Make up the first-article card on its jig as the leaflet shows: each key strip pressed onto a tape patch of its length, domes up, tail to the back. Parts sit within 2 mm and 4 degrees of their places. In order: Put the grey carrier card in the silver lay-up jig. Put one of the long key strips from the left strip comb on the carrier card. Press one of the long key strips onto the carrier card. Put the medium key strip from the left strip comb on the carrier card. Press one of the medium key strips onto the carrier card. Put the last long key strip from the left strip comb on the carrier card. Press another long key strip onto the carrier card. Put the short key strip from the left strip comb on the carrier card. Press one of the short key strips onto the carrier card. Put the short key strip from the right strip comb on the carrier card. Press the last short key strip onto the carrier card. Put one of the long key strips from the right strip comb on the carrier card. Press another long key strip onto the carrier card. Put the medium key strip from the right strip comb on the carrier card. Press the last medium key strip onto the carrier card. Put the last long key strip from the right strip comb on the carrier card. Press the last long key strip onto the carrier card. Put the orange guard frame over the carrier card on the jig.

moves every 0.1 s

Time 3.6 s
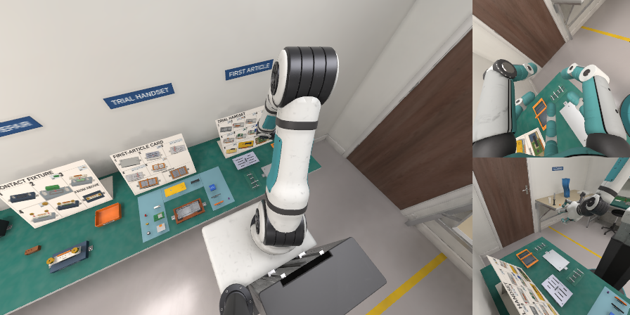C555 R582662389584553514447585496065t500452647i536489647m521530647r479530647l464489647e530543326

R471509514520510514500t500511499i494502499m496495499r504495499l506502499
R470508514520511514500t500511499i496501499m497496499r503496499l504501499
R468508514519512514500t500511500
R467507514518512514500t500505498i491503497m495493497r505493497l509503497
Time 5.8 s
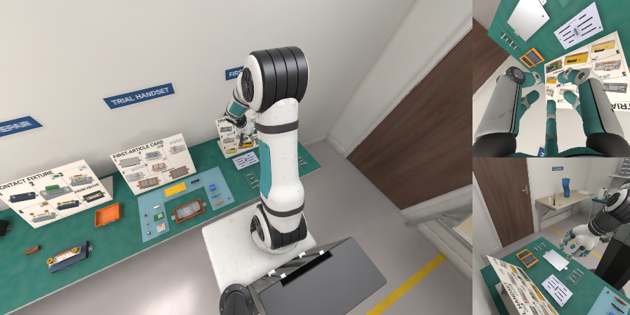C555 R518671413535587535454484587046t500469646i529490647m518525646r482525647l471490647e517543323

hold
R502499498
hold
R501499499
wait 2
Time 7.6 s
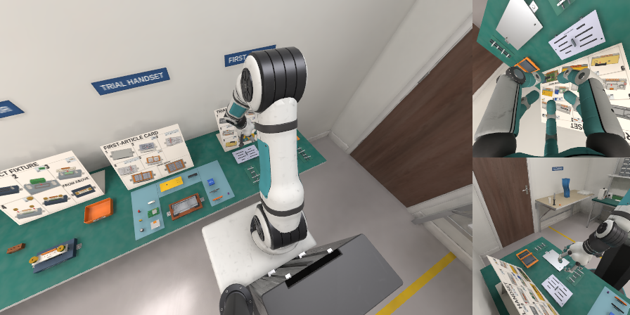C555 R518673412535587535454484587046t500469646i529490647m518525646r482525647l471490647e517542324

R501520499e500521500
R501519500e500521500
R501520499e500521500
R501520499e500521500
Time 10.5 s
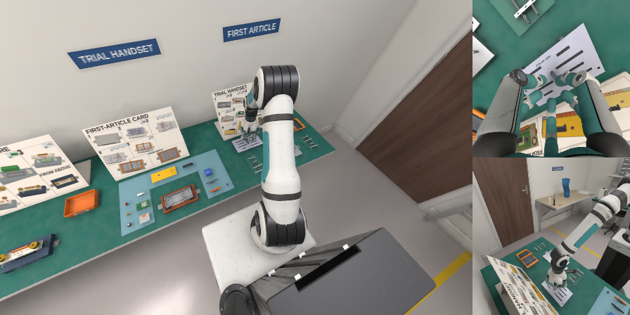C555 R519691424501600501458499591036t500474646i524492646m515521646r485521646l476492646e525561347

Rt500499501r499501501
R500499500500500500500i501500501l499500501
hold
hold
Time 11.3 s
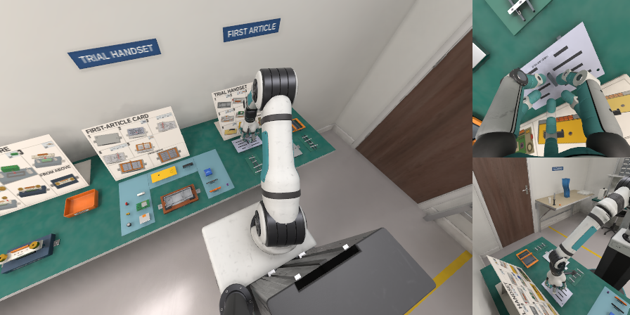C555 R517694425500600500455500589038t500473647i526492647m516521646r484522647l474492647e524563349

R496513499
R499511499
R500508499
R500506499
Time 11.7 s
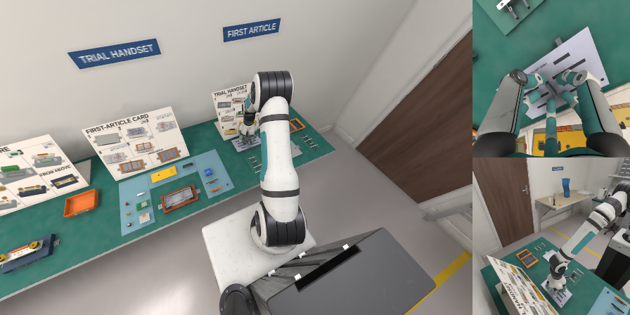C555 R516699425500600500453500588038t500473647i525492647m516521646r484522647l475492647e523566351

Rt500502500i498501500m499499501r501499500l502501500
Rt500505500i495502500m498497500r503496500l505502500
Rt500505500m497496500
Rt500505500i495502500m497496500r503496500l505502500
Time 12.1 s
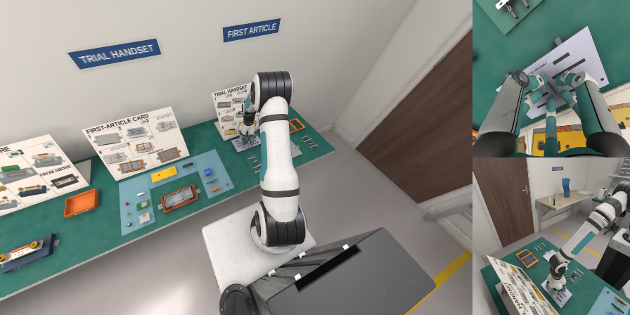C555 R516699425500600500453500588032t500476647i522493647m514519647r486519647l478493647e523566351

Rt500500499i495502500m497496500r503496500l505502500
Ri495501500m497496500r503496500l505501500
Rt500499500i495501500m497496500r503496500l505501500
Ri495501500m497496500r503496500l505502500
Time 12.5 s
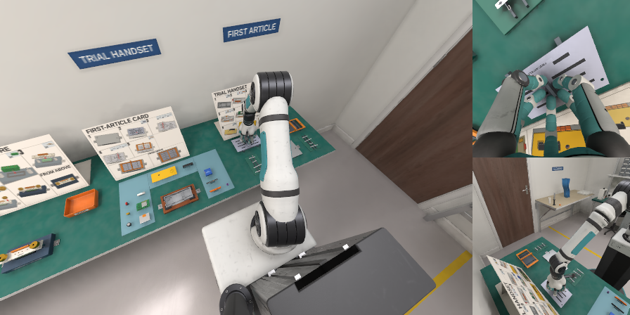C555 R516699425500600500453500588025t500476646i517494646m511515646r489515646l483494647e523566351

Ri496502500m497496500r503496500l505502500
Ri495502500m500501500r503496500l505502500
Ri495502500m500501500r501500500l505502500
Ri495502500l505502500
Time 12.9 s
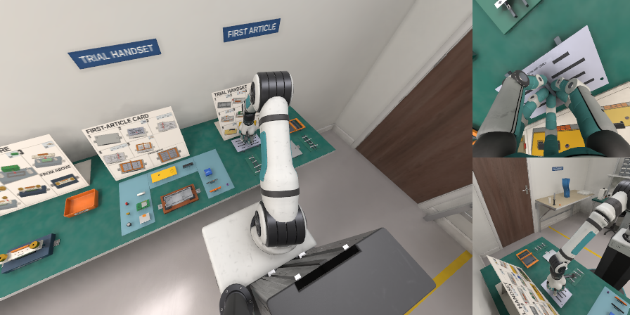C555 R516699426500600500453500588022t500475647i512496647m511514647r491512647l489496647e523566351

Ri499500500l505502500
Rl506502502
Rt500504498i495501497m497496497r504495497l505501497
Rt500509496i486503492m492490493r507490493l509503493
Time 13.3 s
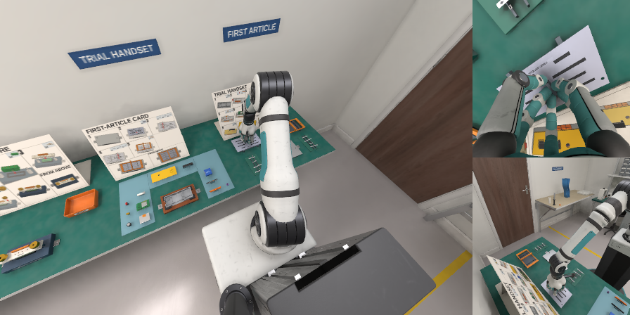C555 R516698426500600500453500588023t500476647i512497648m512515647r491513647l494498648e523566351

Rt500513493i478506486m487484488r511485489l513504487
Rt500513494r510486489l515505488
Ri482505488m489488491l516505488
R501503499i482504489m490489492r511487490
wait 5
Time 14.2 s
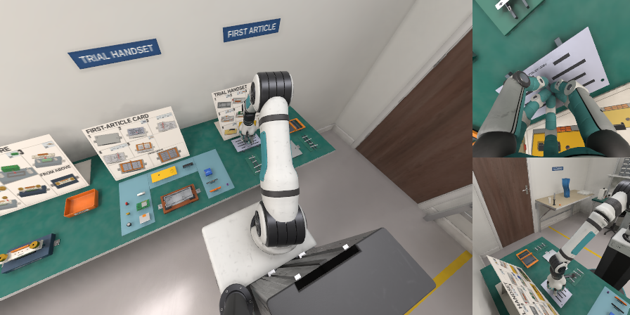C555 R516699425500600500453500588016t500478646i509498646m509511645r492510645l493498646e523566352

R501497499
R502490498i482503489m489490492r512487490l517504489
R509481497
R519477494
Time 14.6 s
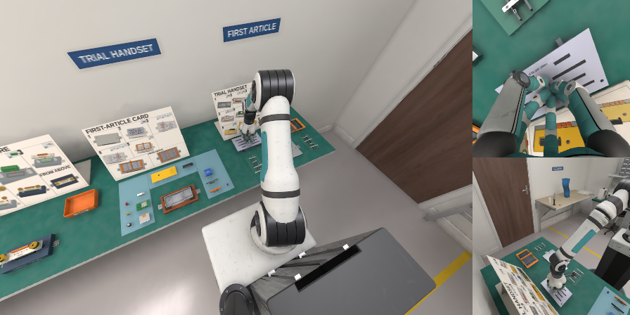C555 R518695424500600500453500588016t500478646i509498646m509511645r492510645l493498646e524564349

R533485489
R545494486
R550499486500499500500i481502488r513487488
R551499485
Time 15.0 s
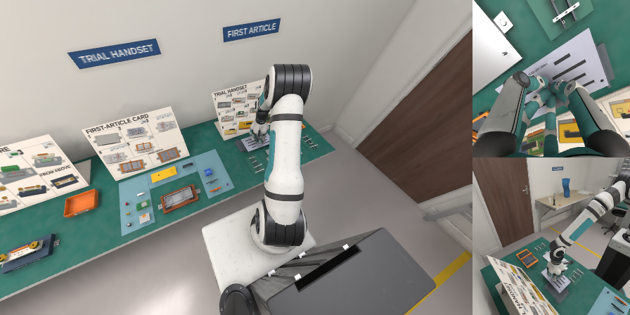C555 R535691420500600500453500588016t500478646i509498646m509511645r492510645l493498646e532559345

R551499484
R551499484
R551500485
R550499486m489491493
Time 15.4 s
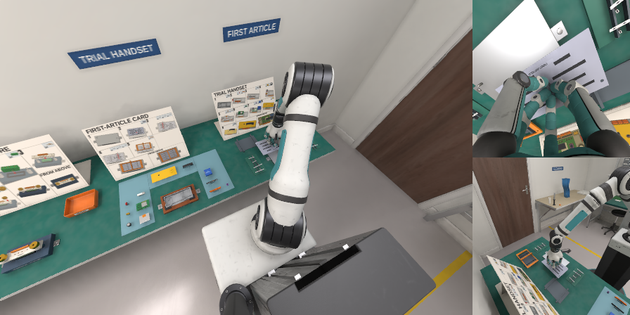C555 R557692414499600500452499588016t500478646i509498646m509511645r492509645l493498646e543557342

R544501486
R536504488
R522509492
R509511497i481501488m489491492r514488488
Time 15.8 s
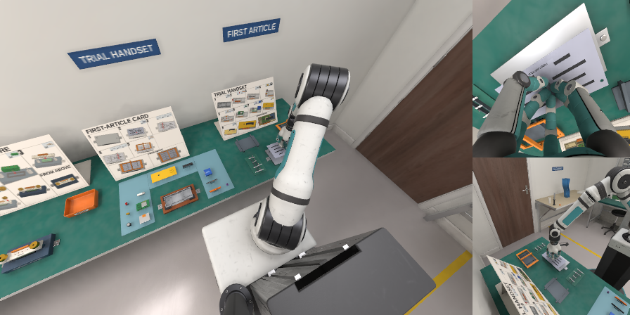C555 R572694409499600500452500588016t500478646i509498646m509511646r492509645l493498646e550558341

R501507499
hold
hold
hold
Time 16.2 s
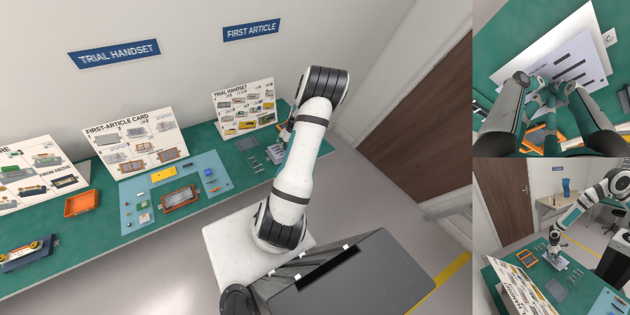C555 R573696409500600500452500588016t500478646i509498646m509511645r492509645l493498646e551559342

R500499499
hold
R500499497
R500498493499499501500
R500498490i480500488m489492493r515488488l517504489
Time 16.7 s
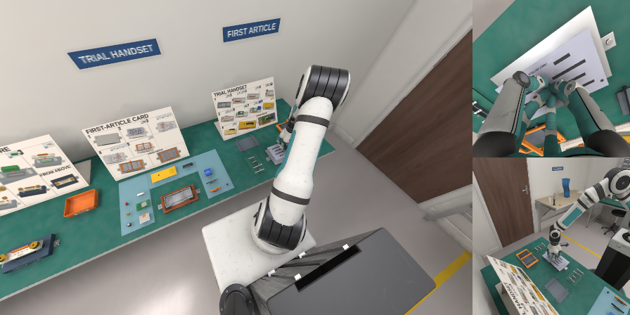C555 R573696407499600499452500587016t500478646i509498646m509511645r492509645l493498646e551559342

R500498489499500501500
R500498491
hold
hold
hold
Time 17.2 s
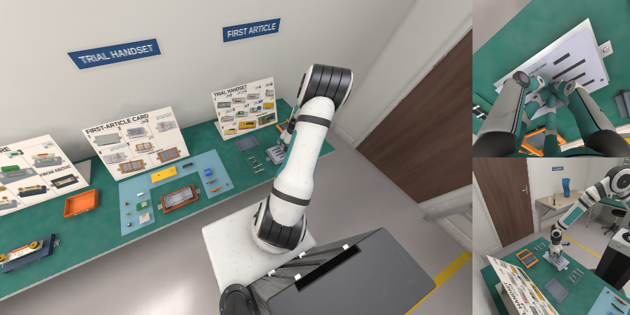C555 R573695405499600499452501588016t500478646i509498646m509511646r492509645l493498646e551558341

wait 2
R499499499
hold
Rt500511495m488493493l517503489
R500499498
hold
R500499499i479499487
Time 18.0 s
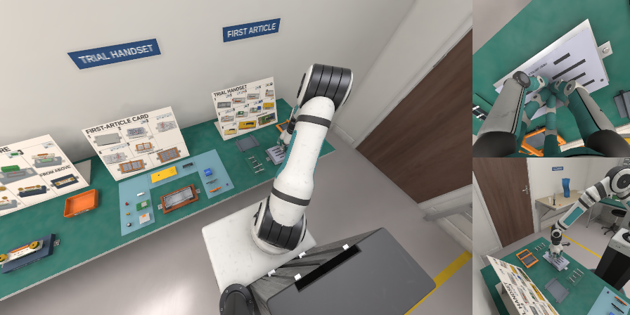C555 R573695405499600499452501588016t500478646i509498646m509511646r492509645l493498646e551558341

R500501499499500500500
R500503499
R500504499
R500504499
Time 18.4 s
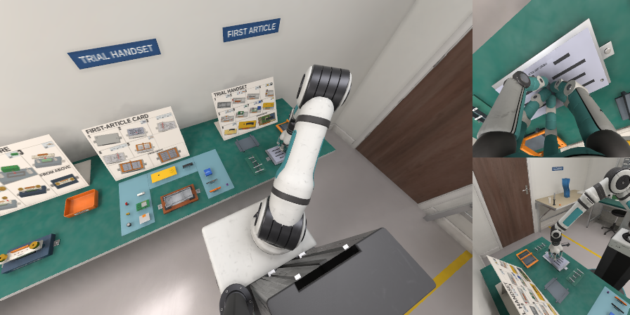C555 R573697405498600497452502588016t500478646i509497646m509511646r492509645l493498646e551559341

R500504499
R500504499
R500503499m488494493r516488487l517503488
R500503499
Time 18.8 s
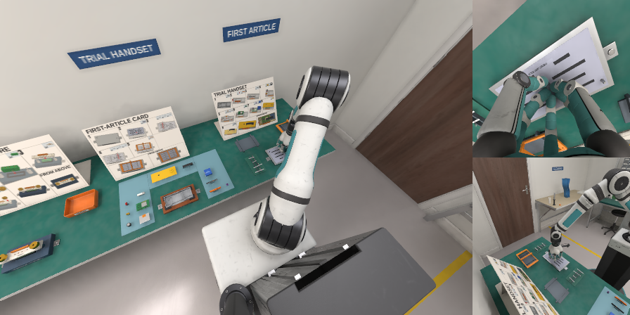C555 R573699405499600498452501588016t500478646i509497646m509511646r492509645l493497646e552560342

R500503499
R500499499
hold
hold
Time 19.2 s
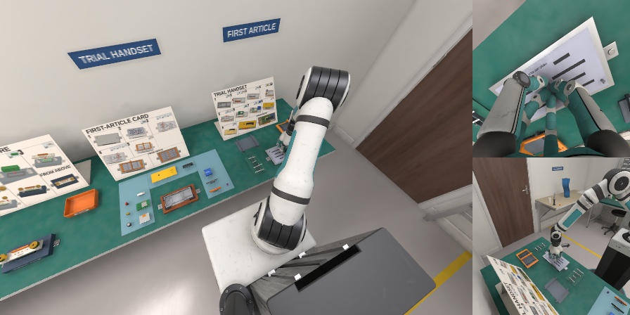C555 R573699405499600497452501588016t500478646i509497646m509511645r492509645l493497646e552560342

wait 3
R499499499t500508496i485501491m493495496r511491491l512502492
Rt500502499i495500498m497499499r504497498l504501498
Rt500499500i501500500m500501500r500501500l499500500
Rm500501500
Rt500499500m500501500r500501500
Ri501499500l499500500
Rt500497500i503498500m501503500r499502500l497499500
Rt500497499i504498499m502504499r499502499l496499499
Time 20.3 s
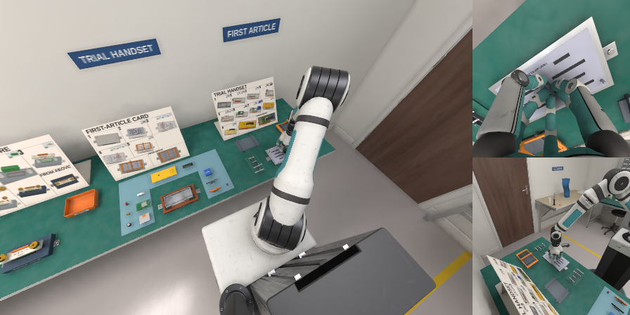C555 R573699405499600498452501588023t500474647i512496647m511513646r490512646l490497646e551560343

Rr499502499l496499499
Rt500499500i502499500m501502500l497499500
R500498499t500501500l499500500
R500495499t500502501i502499501m501501501r498503501l498499501
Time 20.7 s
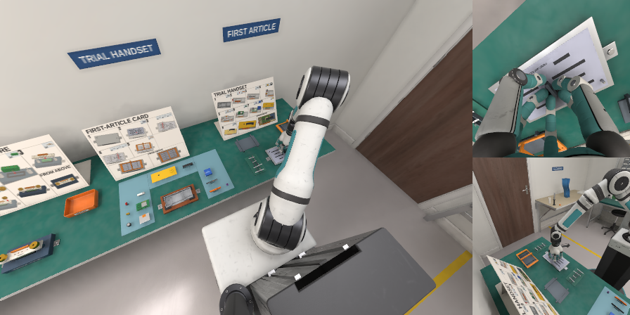C555 R573699405498600497452501588027t500473646i515495646m512516646r489513645l487496645e551560342

R500491499i505498500m501502501r498504501l494498501
R500485499t500502500i507498500r498504501l491497501
R500481499t500503500r499503501
R500477499r499502501
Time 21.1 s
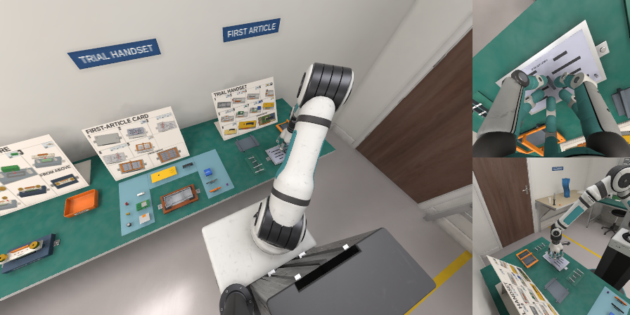C555 R573692405499600498452501588029t500476646i521493646m513517646r487517646l480493646e551557340

R500476499m500501500
R500481499
R500488499r500501500
R500494499
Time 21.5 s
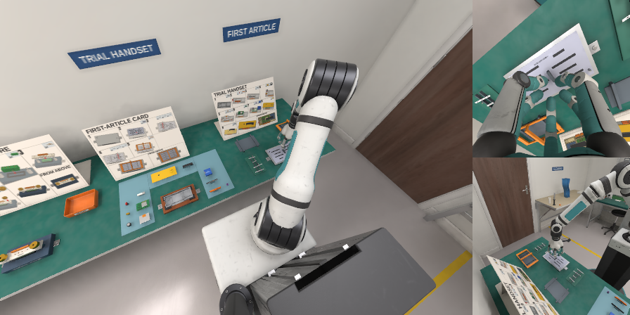C555 R573685405499600498452501588029t500477647i522493646m513518646r487518647l478493646e549553336

hold
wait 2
Rt500495502i506498503m503504502r497504502l494498503
Rt500478506i527491507m513518506r487518506l469490507
Rt500458506i563479500m526536506r475534506l444482503
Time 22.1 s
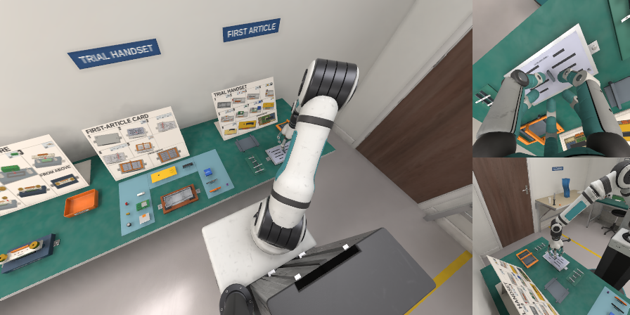C555 R573685405499600498452501588053t500465651i536488652m520527650r480528651l463488652e549553336

Rt500445500i579474483m532543501r473538502l421474483
Rt500454495i560480480m527537496r471539495l440481480
Rt500472493m518524493r481526493
Ri513496491l486496490
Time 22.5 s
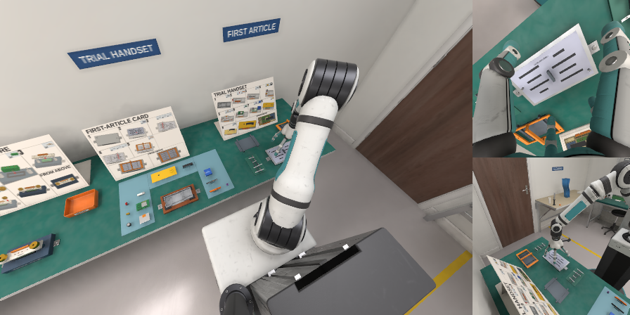C555 R573685405499600497452501588157t500412648i605466635m551569649r450569648l395466636e549553336

Rt500496498i507498494l491497492
Ri506498495l493498494
Rt500501500m500501500
R499498498500504500500t500509500i503499498m498497500r502497500
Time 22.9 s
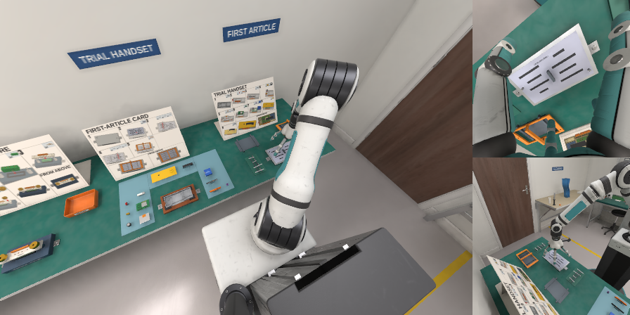C555 R573685405499600497452501588158t500411647i612464630m553573647r447573647l387464629e549553336

R498498498500510500500t500513500m495494500r504494500
R497499497500516500500t500512500m494492500r506492500
R496499497500521500500t500508500m494492500r506491500
R496499497500524499500t500506500m494492500r506491500
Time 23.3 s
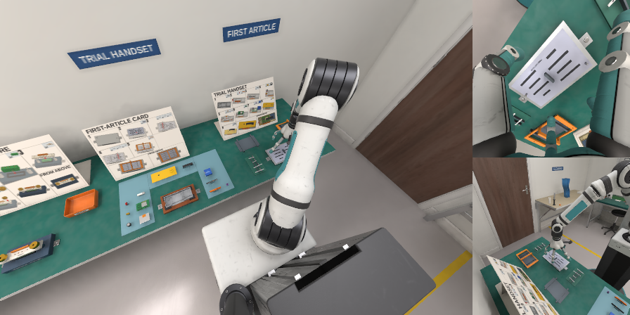C555 R571685404498600498477502597138t500425647i613463629m546563647r454563647l387464629e549552335

R496499496500524499500t500504500m494491500r506491500
R496499496500524499500t500504500m494491500r507491500
R496498496501525500500t500505500m494491500r507491500
R496498497501525500500t500506500m493491500r507491500
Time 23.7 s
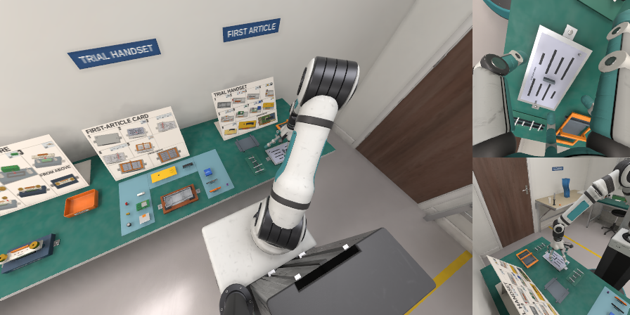C555 R570685403498600499514501599116t500431647i613463629m539552647r462552647l387464629e548551334

R496499497500524499500t500507500m493491500r507491500
R496499496500524499500t500508500m493491500r507491500
R496499496500524500500t500508500m493491500r507491500
R496499496500524500500t500508500m493491500r507490500
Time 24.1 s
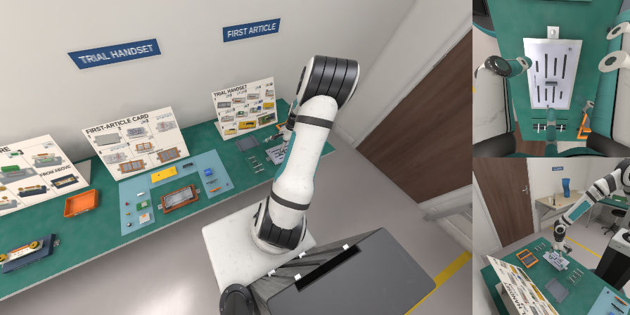C555 R568685402499600499549501587093t500440647i613463629m530542647r470542647l387464629e547550334

R496499496500525500500t500508500m493491497r507490496
R496499496500525500500t500509500m493490493r507490492
R496500496500524499500t500510500m493490490r507491489
R496500497500524499500t500510498m494491488r506492489
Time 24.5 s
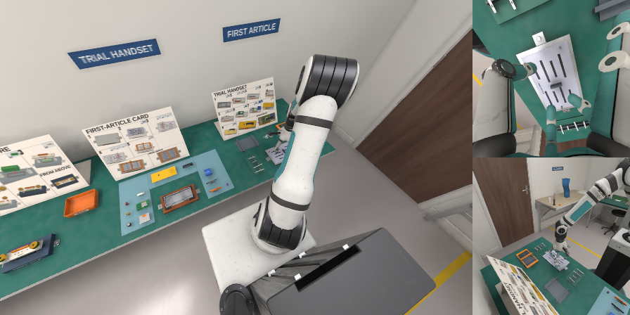C555 R566685401500600499577501564065t500451647i613463629m521530639r479529638l387464629e546550333

R496499497500524500500t500511495m494492492r506492493
R496499496501525500500t500511491m494492496r506491497
R496500496501525500500t500511489m494491499r506491499
R496500496500524500500t500510490m494491499r506491499
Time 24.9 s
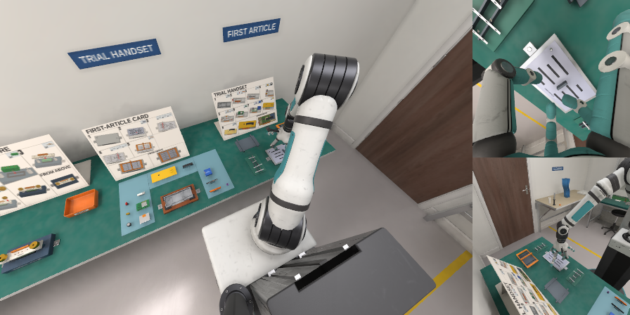C555 R564685400499600500595501531039t500466636i613463629m515520633r486519633l387464629e545549332

R496500496500524500500t500510494m493491499r507491499
R496500497500524500500t500508498m496496500r503496500
R496501497500525500500t500507500m497496500r503496500
R496501496500525500500t500505500m498497500
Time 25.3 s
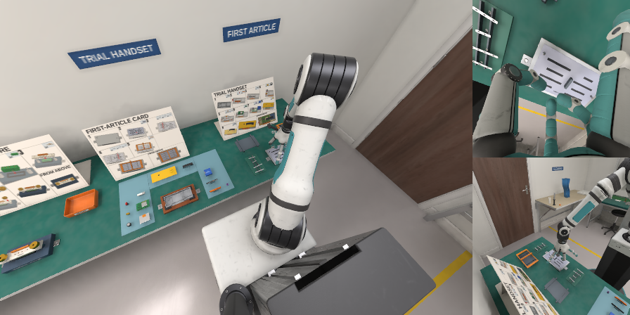C555 R563686399500600500600500494022t500476633i613463629m510514633r491513633l387464629e544548332

R496501496500524500500t500506500
R496500496500524500500t500505500
R496500496500525500500t500505500
R496501497500525500500t500505500
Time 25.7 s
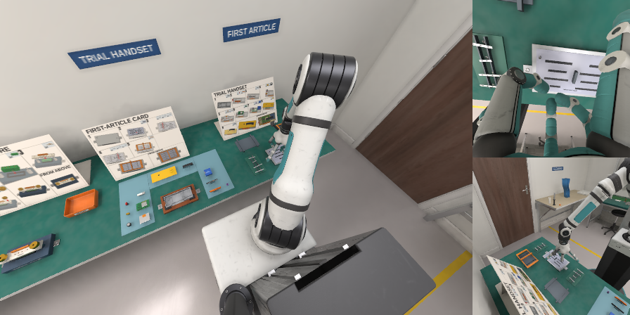C555 R561687397500600500591500458015t500482633i613463629m508512633r491512633l387464629e544548332

R496501497500524500500t500501500
R496501496500524500500t500502498i499500501m498498498r502497498l502500502
R496501496500524500500t500502500i500500499m500499500r500499500l500499500
R496501496500525500500t500502499i500501500m499499499r501499499l501500501
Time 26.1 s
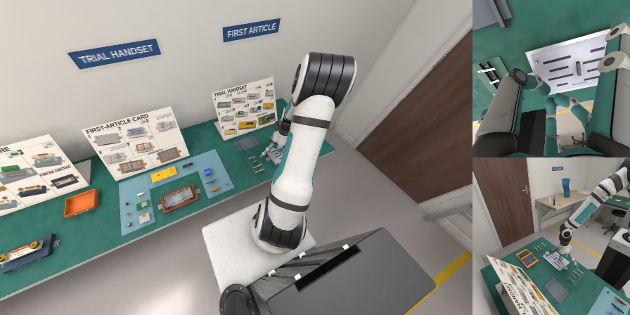C555 R559687396500600500570500428011t500485632i611464630m508510632r492510632l388463629e543548331

R496501496500525500500t500503498i498501501m499498498r501498498l503501503
R496501497500522500500t500501501i502499498m500501501r500501501l499500500
R497500498500517500500i502499498m501501501l499500499
R498500498500511500500i502499498
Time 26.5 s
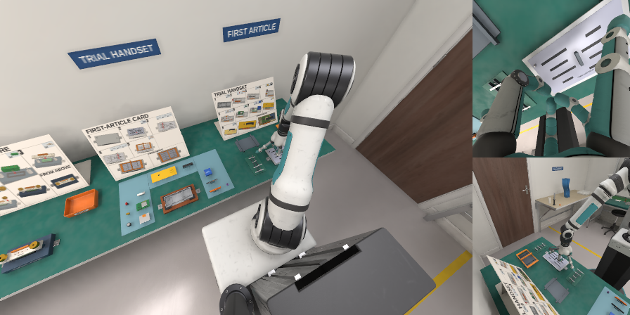C555 R558688395500600500545500411011t500486633i609465632m508511632r492511632l388464630e542548331

Ri504499496
Rl497499497
R500499499500500500500i504499496
Ri503499498
Rl498499498
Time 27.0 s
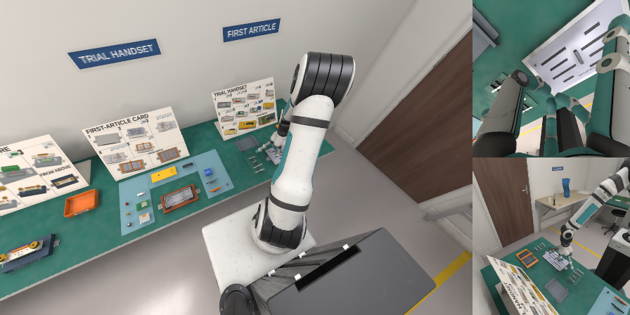C555 R557688395500600500543500410011t500486633i610464632m508511633r492511633l388464630e542548331

R498500496i504499496
R493502492i502499498
R485505484500500499500
R475508475
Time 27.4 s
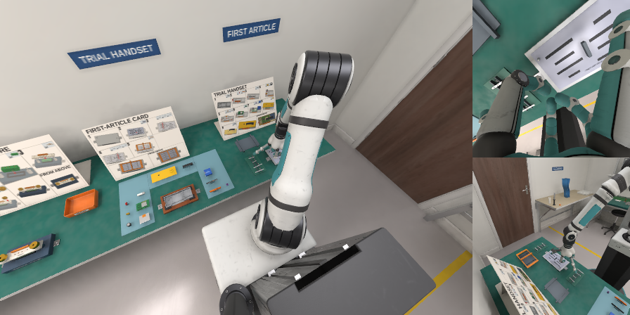C555 R553690390500600500543499410011t500486633i613463629m508511633r492511633l387463629e541547330

R468510468501500499500
R465511465501500498500
R465511465
R467511467500500499500
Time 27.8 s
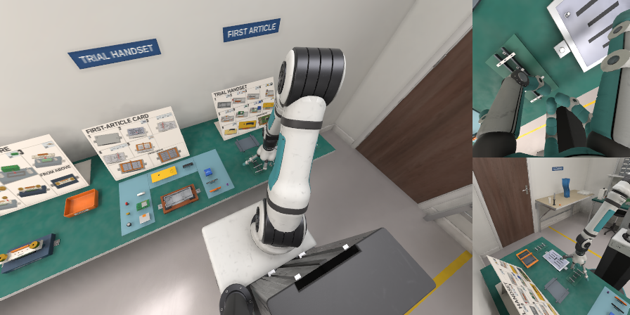C555 R538695376503600501543499410011t500486633i613463629m508511633r492511633l387463629e534543327

R474509474
R483505482501500500500
R492502490
hold
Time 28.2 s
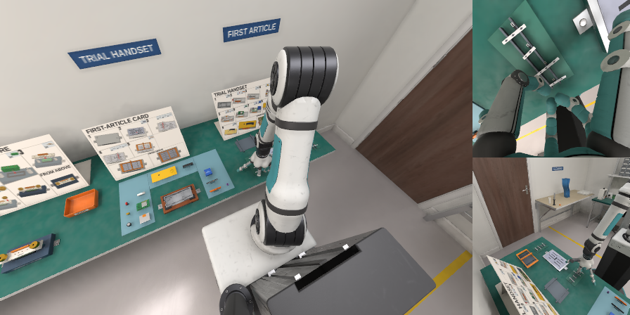C555 R532697370504600502543500410011t500486633i613463629m508511633r492511633l387463629e530542325

R500500499
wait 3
R501499500
R502499500
R502500500
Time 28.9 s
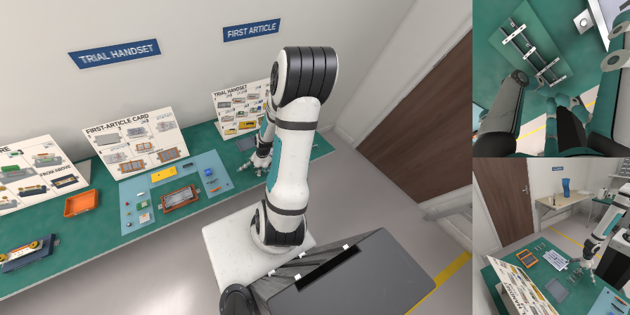C555 R532697370503600501543500410011t500486633i613463629m508511633r492511633l387463629e530542325

R501500500
hold
hold
R500504499
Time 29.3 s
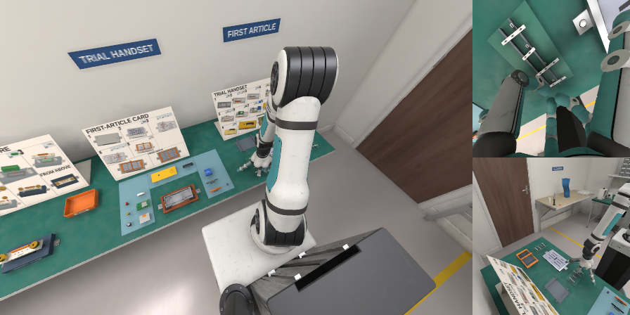C555 R532698370503600501543500410011t500486633i613463629m508511633r492511633l387463629e530543326

R499508499499501500500
R499510499
R500509499
hold
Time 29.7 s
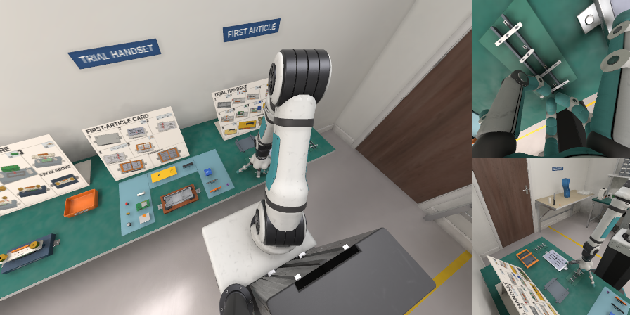C555 R532702370503600500543499410011t500486633i613463629m508511633r492511633l387463629e530545329

R501501499
hold
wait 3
R500501499
R500502499
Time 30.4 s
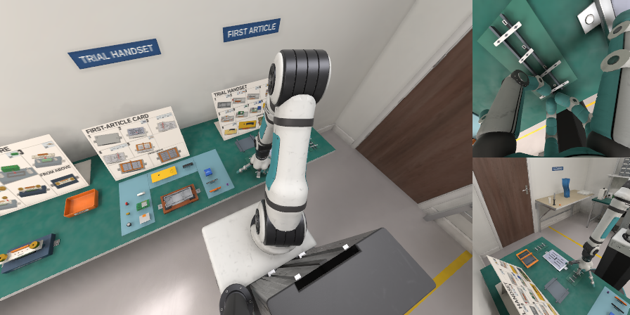C555 R532702370503600500543499409011t500486633i613463629m508511633r492511633l387463629e530546330

R501502500
R501503500
R501503499
R500504499
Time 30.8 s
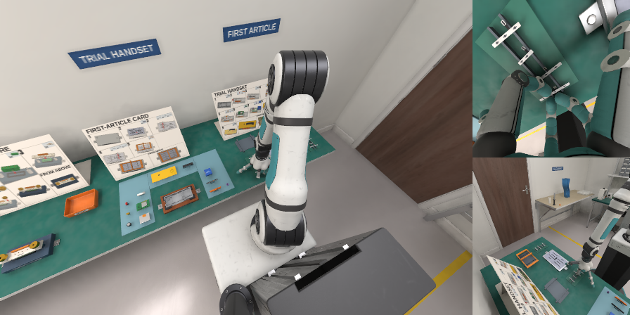C555 R532703370503600501543499410011t500487631i613463629m508511633r492511633l387463629e530546331

R501499499
R501498498
Rt500498502
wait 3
Rt500498501
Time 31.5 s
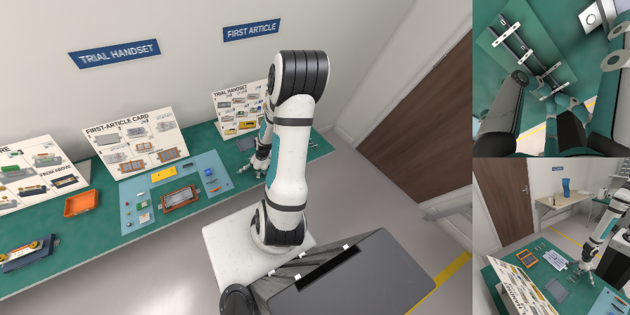C555 R532703370503600500543499409011t500486632i613463629m508511633r492511633l387463629e530546331

R500500499501501499500t500501501m499499500r501498500
Rt500505501m497496500r503495500
R500500499500500500500t500505500
Rt500505500m497496500r501499499
